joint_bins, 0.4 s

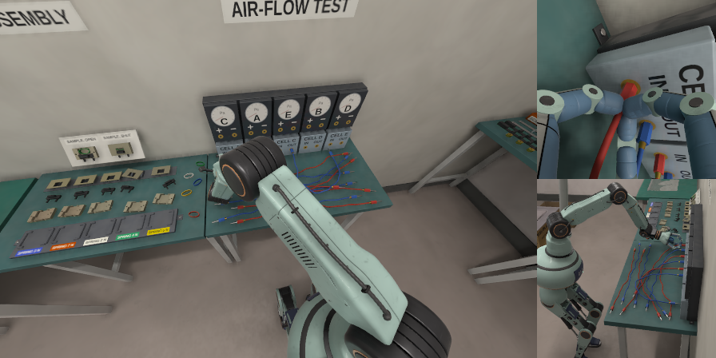R joints -34 58 88 48 -54 25, 652 298 46, 94 -6 -33, 16 -78 61, 2, tips 0 -12 134, 5 2 131, -9 5 134. Torso joints 254. Base. Head -10 54. Camera 46 198 693, 58 -10 -81, -17 -98 0

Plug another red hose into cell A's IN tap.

127 127 131 128 127 129 2 128 121 130 138 134 131 119 134 131 128 128 128 128 128 128
